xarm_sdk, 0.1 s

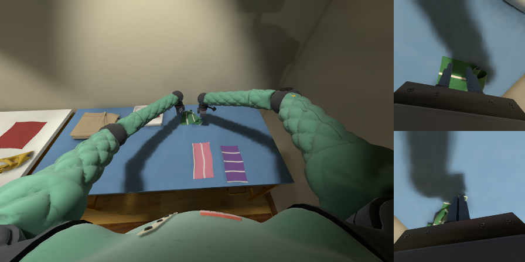R 886 -101 861, 0 0 -100, -100 10 0, 2. L 930 87 855, 0 0 -100, 99 15 0, 31. Base. Camera 145 -5 1666, 61 -4 -79, -6 -100 0
right.set_servo_cartesian([885.9, -101.3, 860.8, 179.9, 0.0, -95.5])
right.set_gripper_position(15)
left.set_servo_cartesian([930.1, 87.1, 855.4, -180.0, 0.1, 98.5])
left.set_gripper_position(241)
base.move(0.0, 0.0, 0.0)

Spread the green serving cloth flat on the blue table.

right.set_servo_cartesian([885.9, -101.3, 860.7, 179.9, 0.0, -95.4])
right.set_gripper_position(14)
left.set_servo_cartesian([927.4, 85.6, 852.6, -179.9, 0.1, 98.3])
